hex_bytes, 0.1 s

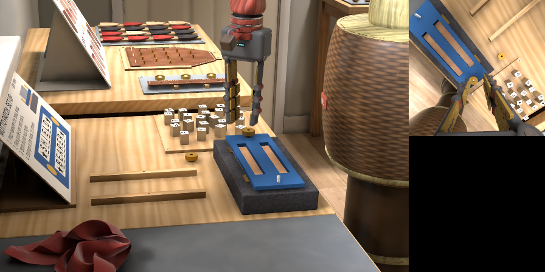R 87 460 1324, 0 100 0, -90 0 45, 33. Camera 555, 1 36 93, 100 -1 0

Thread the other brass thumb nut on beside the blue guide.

83286A7FA7FF800581B5E
